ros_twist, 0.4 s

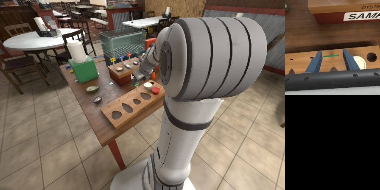R 525 -90 99, 49 16 -86, 31 -95 -1, 50. Base. Camera -1 116 498, 67 -31 -68, -42 -91 0

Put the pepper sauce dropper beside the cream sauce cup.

twist: {linear: {x: 0.048, y: -0.116, z: 0.088}, angular: {x: 0.00, y: -0.05, z: -0.61}}
gripper: {position: 0.050}
cmd_vel: {linear: {x: 0.000, y: 0.000}, angular: {z: 0.000}}
